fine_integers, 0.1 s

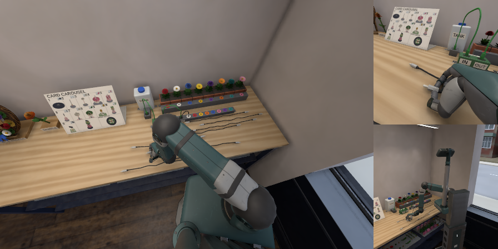R 308 492 -3, -19 53 -83, 90 42 6, 2, tips 18 34 105, 18 59 108, 7 43 69. Base. Head 10 57. Camera 8 184 894, 53 9 -84, 17 -99 0
30762,49248,-334,-13921,-22329,-5028,183,1803,3427,10500,1813,5883,10842,661,4338,6880,0,0,0,1719,9980

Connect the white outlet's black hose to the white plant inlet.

31050,49458,-577,-14542,-20011,-5999,6,1760,3493,10535,1913,5484,10643,654,4336,6947,2,0,5,1717,9979
